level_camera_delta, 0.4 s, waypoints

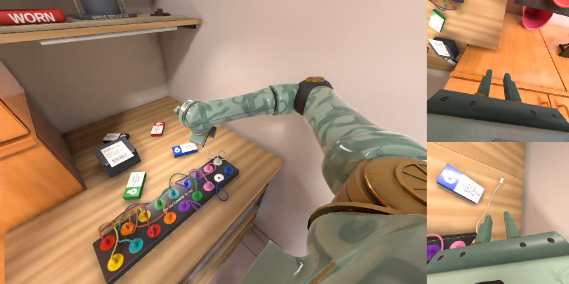R -30 388 483, 5 78 62, 36 -59 72, 26. L -455 172 21, -33 87 37, -74 0 -67, 26. Base. Head -42 41. Camera 494, 0 66 75, 100 0 0

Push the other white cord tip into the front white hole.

R488501547513527548500 L500500500500500500500 B500500500
